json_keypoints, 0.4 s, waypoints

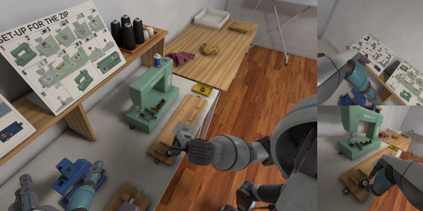R 440 189 65, 23 19 -95, 63 -78 0, 9, tips 21 37 153, 24 79 155, 8 55 93. L 420 599 455, 87 -37 -32, -42 -90 -9, 119, tips 21 13 152, 30 -130 154, 6 -130 154. Base. Camera 160 566 850, 50 -48 -72, -68 -73 1
{"right": {"points": [412.2, 167.0, 179.7, 431.1, 200.7, 65.2, 449.6, 177.9, 65.3], "thumb": [21.5, 37.0, 153.3], "index": [23.6, 79.1, 154.6], "middle": [8.2, 54.5, 92.7]}, "left": {"points": [315.0, 643.0, 493.7, 390.7, 535.9, 448.7, 448.6, 661.6, 461.4], "thumb": [21.4, 13.5, 151.9], "index": [29.9, -129.6, 153.6], "middle": [5.8, -130.1, 154.5]}, "base": [0.0, 0.0, 0.000]}

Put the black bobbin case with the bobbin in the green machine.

{"right": {"points": [426.7, 173.6, 165.4, 445.9, 207.3, 50.9, 464.5, 183.6, 50.9], "thumb": [21.7, 36.4, 152.6], "index": [23.5, 79.5, 154.6], "middle": [8.1, 54.4, 92.7]}, "left": {"points": [315.3, 642.6, 493.9, 391.0, 535.5, 448.9, 448.9, 661.2, 461.6]}, "base": [0.0, -0.2, 0.000]}
